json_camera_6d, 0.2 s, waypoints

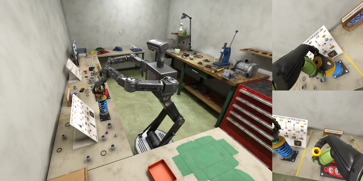R -359 -119 1411, 9 100 2, -99 9 -14, 31, tips 16 22 124, 24 67 125, 7 68 125, -10 43 56, -22 42 51. L -330 10 1198, 0 86 51, 94 -17 29, 80, tips 15 -1 125, 25 -96 126, 5 -96 125, -10 -40 60, -21 -40 55. Base. Camera 929, 0 -86 -51
{"right": {"position": [-0.359, -0.119, 1.411], "rotation": [0.142, 0.012, -0.990, -0.986, 0.095, -0.140], "gripper": 0.031, "thumb": [0.016, 0.022, 0.124], "index": [0.024, 0.067, 0.125], "middle": [0.007, 0.068, 0.125], "ring": [-0.010, 0.043, 0.056], "little": [-0.022, 0.042, 0.051]}, "left": {"position": [-0.330, 0.010, 1.198], "rotation": [-0.334, -0.477, 0.813, 0.942, -0.168, 0.289], "gripper": 0.080, "thumb": [0.015, -0.001, 0.125], "index": [0.025, -0.096, 0.126], "middle": [0.005, -0.096, 0.125], "ring": [-0.010, -0.040, 0.060], "little": [-0.021, -0.040, 0.055]}, "base": [0.000, 0.000, 0.000]}

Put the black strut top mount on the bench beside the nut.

{"right": {"position": [-0.358, -0.120, 1.411], "rotation": [0.133, 0.009, -0.991, -0.987, 0.091, -0.131], "gripper": 0.017, "thumb": [0.016, 0.043, 0.119], "index": [0.023, 0.057, 0.123], "middle": [0.006, 0.058, 0.122], "ring": [-0.011, 0.042, 0.056], "little": [-0.021, 0.041, 0.052]}, "left": {"position": [-0.329, -0.015, 1.180], "rotation": [-0.341, -0.475, 0.811, 0.940, -0.175, 0.293], "gripper": 0.066, "thumb": [0.016, -0.035, 0.122], "index": [0.022, -0.078, 0.127], "middle": [0.006, -0.078, 0.123], "ring": [-0.010, -0.041, 0.057], "little": [-0.021, -0.040, 0.053]}, "base": [0.000, 0.000, 0.000]}
